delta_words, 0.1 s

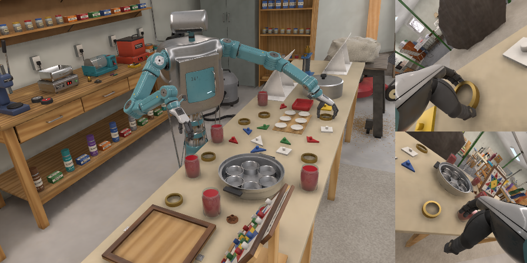R -115 684 1376, 0 100 0, 51 0 -86, 80, tips 15 -1 125, 24 95 126, 6 94 125. L 701 802 1725, 0 100 -1, -97 0 24, 65, tips 15 -6 125, 24 -86 125, 6 -87 125. Base. Camera 818, -4 44 90, 100 8 0

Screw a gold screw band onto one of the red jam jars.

R right 4 near 3 ccw 1 open 1t500500500i500499500 L up 5 close 15t502465494i498519498m500517497
